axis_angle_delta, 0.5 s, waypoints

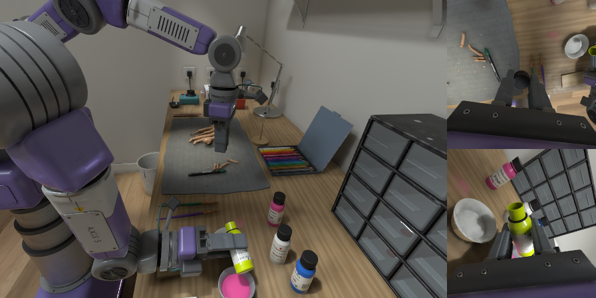R 559 -298 70, 98 6 -17, 18 -31 93, 34. L 556 -78 184, 0 0 -100, -36 -93 0, 27. Camera 471 -567 464, 16 85 -51, 99 -16 4

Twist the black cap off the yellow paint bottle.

right position: 0.3 0.0 -1.0; rotation: -0.98 -0.05 0.17 16.1; gripper: 0.1
left position: 0.0 0.0 0.0; gripper: 0.0
